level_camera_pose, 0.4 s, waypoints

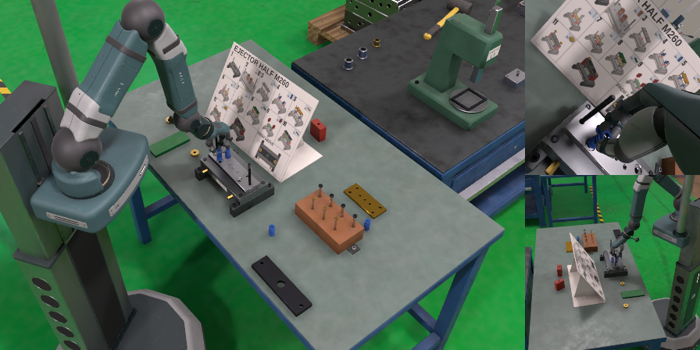R -146 1278 1329, 0 100 0, 72 0 70, 9, tips 15 34 125, 24 57 125, 6 58 126. Base. Camera 1411, 0 72 69, 100 1 0
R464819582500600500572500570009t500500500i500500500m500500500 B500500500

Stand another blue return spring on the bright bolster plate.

R463821582501600498569501572000t499505499i500498500m500498500
